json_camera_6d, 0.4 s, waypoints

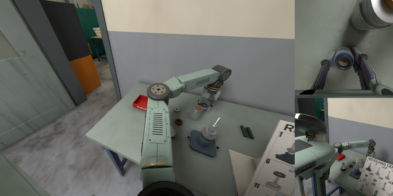R 375 63 660, 0 78 62, -91 -26 33, 46. Base. Camera 481, 0 -78 -62
{"arm": {"position": [0.375, 0.063, 0.660], "rotation": [-0.421, 0.565, -0.710, -0.907, -0.262, 0.329], "gripper": 0.046}, "base": [0.000, 0.000, 0.000]}

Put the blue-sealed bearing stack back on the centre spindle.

{"arm": {"position": [0.361, -0.030, 0.545], "rotation": [-0.324, 0.590, -0.739, -0.946, -0.200, 0.256], "gripper": 0.034}, "base": [0.000, 0.000, 0.000]}
